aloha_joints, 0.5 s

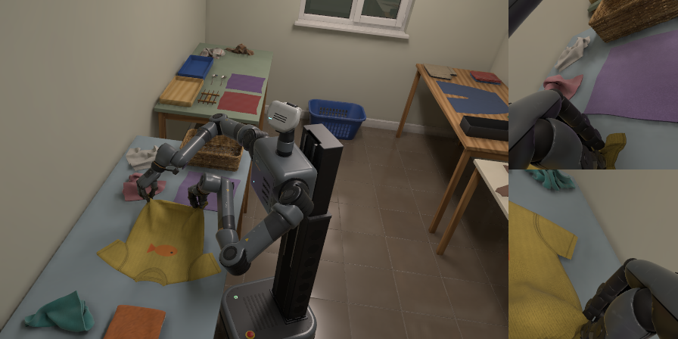R joints 24 78 -34 125 54 -57 39, 550 -254 914, -1 -1 -100, 96 29 -1, 0, tips 16 37 124, 24 52 124, 6 50 126, -13 47 121. L joints 55 28 -70 128 45 -70 31, 343 -154 918, -1 0 -100, -28 96 0, 0, tips 16 -38 124, 24 -53 125, 6 -52 126, -13 -48 121. Torso joints 623. Base. Camera 692 1213 2098, -33 -75 -57, -94 34 9
[0.960, 0.490, -1.224, 2.242, 0.786, -1.228, 0.548, 0.00, 0.016, -0.038, 0.124, 0.024, -0.053, 0.125, 0.006, -0.052, 0.126, -0.013, -0.048, 0.121, 0.421, 1.358, -0.600, 2.182, 0.935, -0.991, 0.674, 0.00, 0.016, 0.037, 0.124, 0.024, 0.052, 0.124, 0.006, 0.050, 0.126, -0.013, 0.047, 0.121, 0.623, 0.000, 0.000, 0.000]

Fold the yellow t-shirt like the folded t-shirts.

[0.992, 0.499, -1.170, 2.265, 0.851, -1.266, 0.549, 0.00, 0.021, -0.070, 0.109, 0.023, -0.035, 0.117, 0.006, -0.040, 0.120, -0.013, -0.048, 0.121, 0.465, 1.369, -0.574, 2.190, 0.995, -1.038, 0.666, 0.00, 0.020, 0.068, 0.110, 0.023, 0.035, 0.117, 0.006, 0.038, 0.119, -0.012, 0.048, 0.120, 0.623, 0.000, 0.000, 0.000]
